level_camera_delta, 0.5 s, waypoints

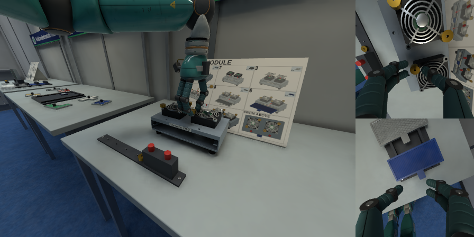R 424 55 -49, 20 96 17, 60 1 -80, 47, tips 0 -33 145, 12 31 146, -12 31 146. L 47 128 348, 0 100 1, 76 -1 65, 26, tips 0 22 145, 12 -21 146, -12 -21 147. Base. Head 32 25. Camera 248, 0 42 91, 100 0 0

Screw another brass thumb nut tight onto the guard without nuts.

R500500500500500500501t500500500i500500500m500500500 L500500500500375498501t500500500i500500500m500499500 E500500
